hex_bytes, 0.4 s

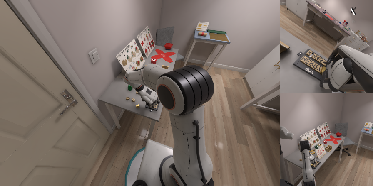R 83 660 436, 1 100 3, 93 0 -36, 19, tips 24 38 155, 24 95 157, 9 62 103, -14 57 89, -31 56 81. Base. Camera 721, 0 77 64, 100 0 0

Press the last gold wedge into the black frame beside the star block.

71F6467AB8117D2437DD580080080080080080080080480C80280383C806800824800800800
